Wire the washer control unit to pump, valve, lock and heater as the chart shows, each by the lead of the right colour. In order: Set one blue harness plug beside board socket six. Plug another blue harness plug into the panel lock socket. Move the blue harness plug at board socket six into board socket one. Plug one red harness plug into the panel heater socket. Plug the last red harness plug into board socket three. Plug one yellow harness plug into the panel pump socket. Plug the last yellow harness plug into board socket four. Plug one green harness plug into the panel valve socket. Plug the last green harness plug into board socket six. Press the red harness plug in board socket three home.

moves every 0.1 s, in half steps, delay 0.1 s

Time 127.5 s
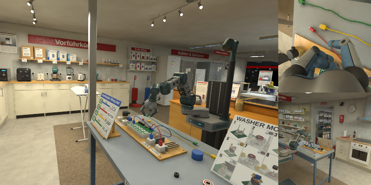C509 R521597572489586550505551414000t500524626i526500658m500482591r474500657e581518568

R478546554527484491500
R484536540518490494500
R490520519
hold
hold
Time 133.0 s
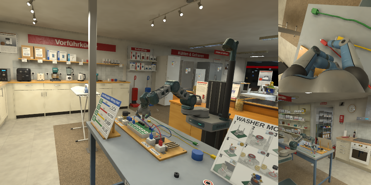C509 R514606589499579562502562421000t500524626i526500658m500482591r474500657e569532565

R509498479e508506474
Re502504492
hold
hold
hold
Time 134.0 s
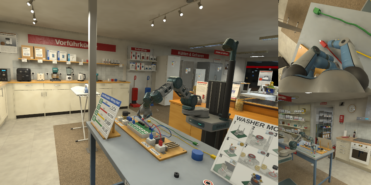C509 R516607594490578561514562423000t500524626i526500658m500482591r474500657e574521571

R503516529498480501500
R507512517498488501500
R514504508
R516500504
R516500504
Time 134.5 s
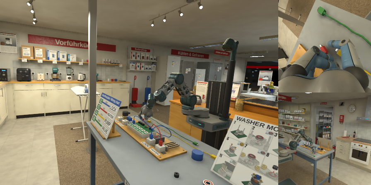C509 R518610598483579559521562424000t500524626i526500658m500482591r474500657e578516575

R516498504
R517498506
R516500504
R516502504
R516502504
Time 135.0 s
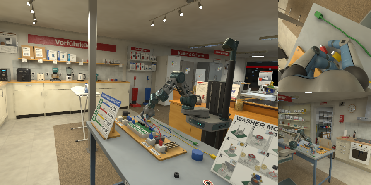C509 R522610599483579559521562424000t500524626i526500658m500482591r473500657e580513576

R514500504
R507490492r501500500
R499482475r501500501
R497482458
R498488453
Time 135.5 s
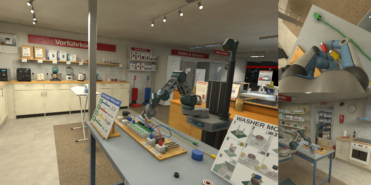C509 R524607595483579559521562424000t500524626i526500658m500482591r474500658e582513574

R499494454r500500499
R497496463
R499498478
Rr499500500
hold
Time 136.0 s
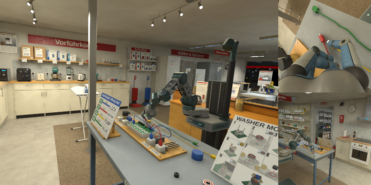C509 R523606587483579559521562424000t500524626i526500658m500482591r474500657e582515569

hold
hold
R493502516500506500500
R486504531500512500500
R480506542499520498500
R481508543499524498500
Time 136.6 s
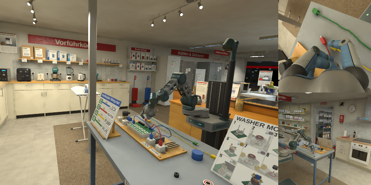C509 R521607592488579560515562423000t500524626i526500658m500482591r474500657e579517571

R486514536500522500500
R488518528500516500500
R488512516500510500500
R484506505
R483502498
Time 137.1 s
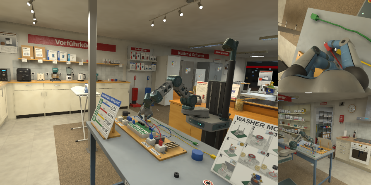C509 R518610598497579561505561421000t500524626i526500658m500482591r474500657e572522573

R483500498
R484498500
R483498498
R483500498
R483502498
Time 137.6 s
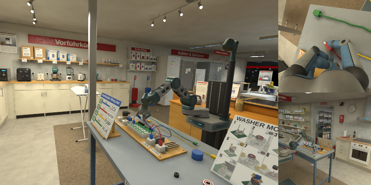C509 R513610598496579561505561421000t500524626i526500658m500482591r474500657e569526572

R483502498
R486500496
R496490489
R508480477
R517480462
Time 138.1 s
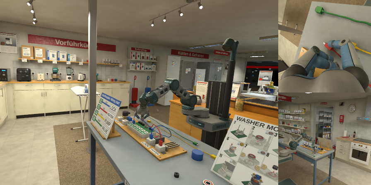C509 R511608596496579561505561421000t500524626i526500658m500482591r474500657e568528570

R521488456
R518496459
R515498466
R510498481
hold
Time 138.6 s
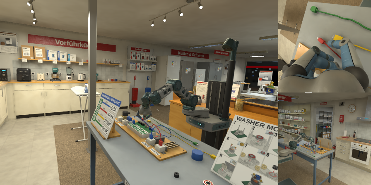C509 R515606586496579561505561421000t500524626i526500658m500482591r474500657e571529564

hold
hold
hold
R500500516500492500500
R500502532500484500500
R500504544500476500500
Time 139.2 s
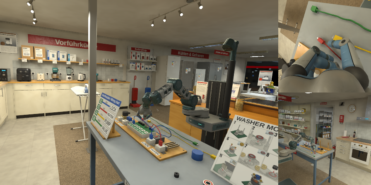C509 R515606589493579561510562422000t500524626i526500658m500482591r474500657e573525567

R500508544500470500500
R500512537500472500500
R502514527500480500500
R507512517500490500500
R512506509
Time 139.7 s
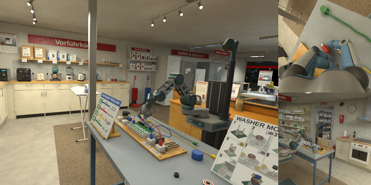C509 R515609598481578559525562426000t500524626i526500658m500482591r474500657e577516575

R517500506
R516498504
R516500504
R515500505
R515500505
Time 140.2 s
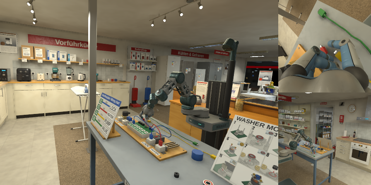C509 R520609599481578559525562426000t500524626i526500658m500482591r474500657e579514577

R517500506
R517502506
R515500503
R508490491
R502480476
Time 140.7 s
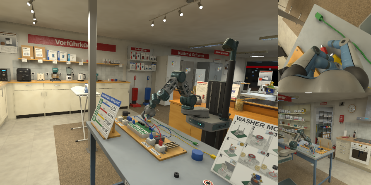C509 R523609600481578559525562426000t500524626i526500658m500482591r473500657e582512577

R498482460
R498488453
R499494454500500500500
R500496463
R500500479
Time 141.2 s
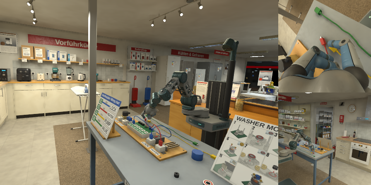C509 R523606589481579559525562425000t500524626i526500658m500482591r473500657e583513571

R499500491
hold
hold
hold
R493502516500506500500
R485504530500514500500
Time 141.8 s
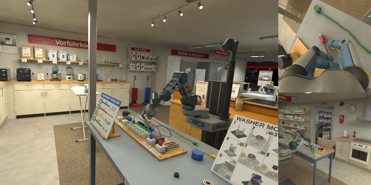C509 R523606588481579559525562425000t500524626i526500658m500482591r473500657e582514571

R479508540500524500500
R479510540498528501500
R485514534498526501500
R488516528500520500500
R487512514500510500500
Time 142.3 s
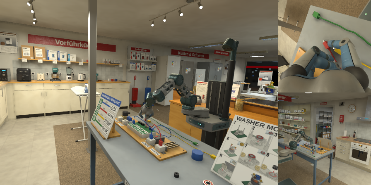C509 R519609597493579561508561421000t500524626i526500658m500482591r473500657e574520573

R484506505
R483500498
R482500497
R483500498
R484498500
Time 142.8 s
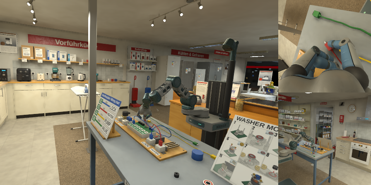C509 R515610598495579561506561421000t500524626i526500658m500482591r473500657e570524573

R483500498
R483502498
R483502498
R486500496
R496490489
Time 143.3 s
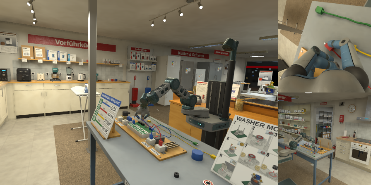C509 R510610598495579561506561421000t500524626i526500658m500482591r473500657e568528572

R508482477
R518480464
R522488455
R519494457
R515496466
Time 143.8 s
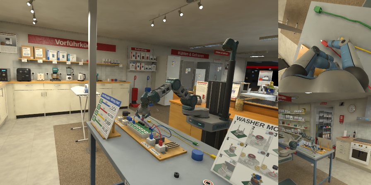C509 R513606590495579561506561421000t500524626i526500658m500482591r473500657e571528566

R510498481
hold
hold
hold
R500502516500494500500
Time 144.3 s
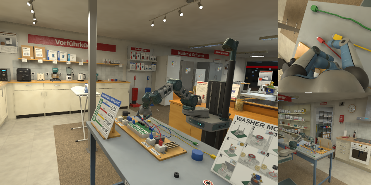C509 R515606586495579561506561421000t500524626i526500658m500482591r473500657e572528564

R500502532502486499500
R501504546500476500500
R500508544500470500500
R502514536500474500500
R502516527500480500500
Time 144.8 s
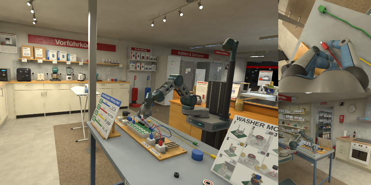C509 R515608596483578560522562425000t500524626i526500658m500482591r473500657e576518574

R506512518
R512506509
R517502506
R517498506
R516498507
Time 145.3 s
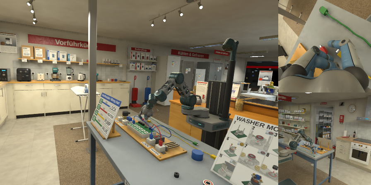C509 R518610599480578559525562426000t500524626i526500658m500482591r473500657e578515576

R515498505
R516500504
R516500504
R517502506
R514500504
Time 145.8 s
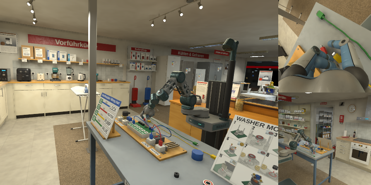C509 R522610600481578559525562426000t500524626i526500658m500482591r473500657e581512577

R508492491r501500500
R502482476
R499482459
R500488452
R499494454
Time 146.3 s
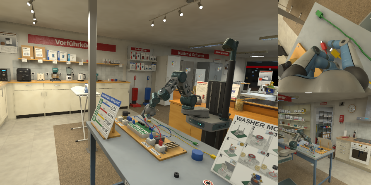C509 R523607593481579559525562425000t500524626i526500658m500482591r474500657e583512574

R500496463r499500500
R500498479
hold
hold
R500500500
hold
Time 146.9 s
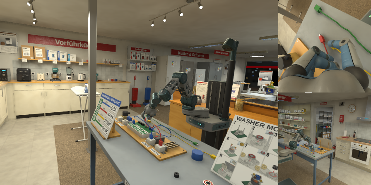C509 R523606588481578559525562426000t500524626i526500658m500482591r473500657e583514571

R498500504497500499500
R495498515492504498500
R490498527482510497500
R487500533474518494500
R487504538466522494500
R487508538464522493500
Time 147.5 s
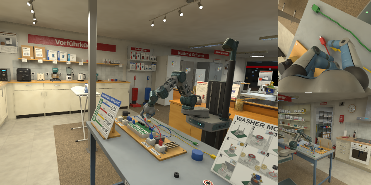C509 R521606593488586549519550416000t500524626i526500658m500482591r473500657e581510582

R489512534468520493500
R492518526476514495500
R495520515486508496500
R498516508
R499510505
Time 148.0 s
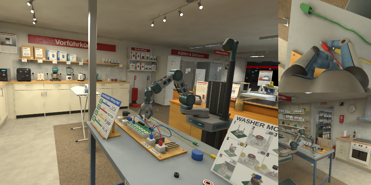C509 R519611599497595531509531405000t500524626i526500658m500482591r473500657e578510592

hold
hold
hold
Ri490500500r509500501
Ri480500491r520500491
Ri480500491r520500491
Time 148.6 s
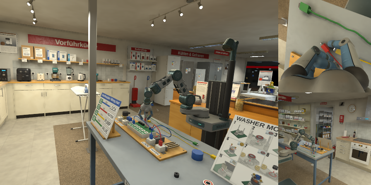C509 R519611599497595531509531405000t500524626i522500658m500482591r477500658e578510592

Ri481500489r519500489
Ri482500488r518500488
hold
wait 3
R502488499
R505472497498500501500
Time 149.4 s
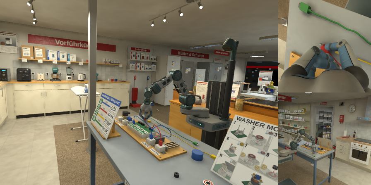C509 R519611599497595531509531405000t500524626i513500653m500482591r486500653e578509592

R509456495497496506500
R511448491495488512500
R521442476490478522500e582458534
R531446457486470531500e606456543
R544466436484464540500
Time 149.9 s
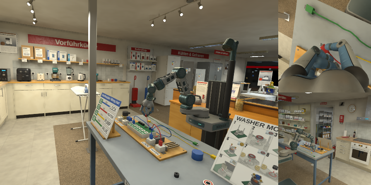C509 R522599595482595524516527405000t500524626i513500653m500482591r486500653e595501599

R548490415482462541500
R544512405480462542500
R533522414482464541500
R518524439486470531500e500500521
R503522466490480519500e469502530
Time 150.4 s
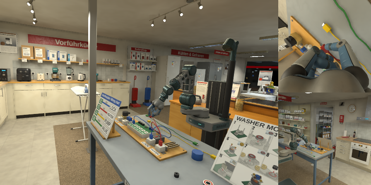C509 R531599573445583498538523410000t500524626i513500653m500482591r486500653e611498604

R495522484492486514500e459504521
R495524484492486514500e466506506
R497524479493486516500e471510494
R494530482495486515500e469514479
R491538484494488513500e466520464
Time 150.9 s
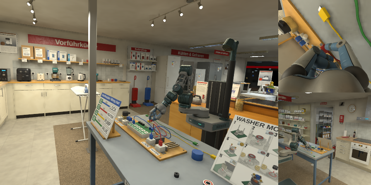C509 R530605567435574485546524415000t500524626i513500653m500482591r486500653e602500604

R495538487496492509500e470520460
R499532494498496504500e479518471
R499518498e488510486
Re495504496
R500500500
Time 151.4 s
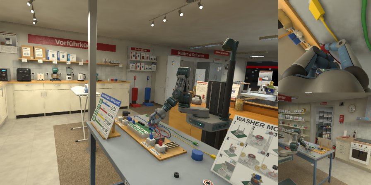C509 R529612565432570480549524416000t500524626i513500653m500482591r486500653e597503598

hold
hold
Ri501500500r491500499
Ri501500500
Ri501500500r491500499
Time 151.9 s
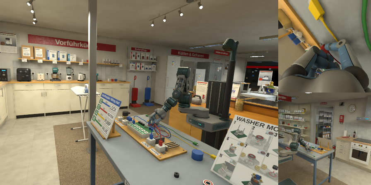C509 R529612565432570480549524417000t500524626i513500653m500482591r483500653e598503598

Rr492500498
Ri500500501r492500501
Rr496500504
Rr502500503
Rr503500503
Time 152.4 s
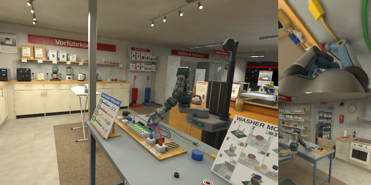C509 R529612565432570480549524417000t500524626i513500654m500482591r472500654e598503598

Rr501500503
hold
hold
hold
R497500499513496490500
R494498497525492479500e498498529
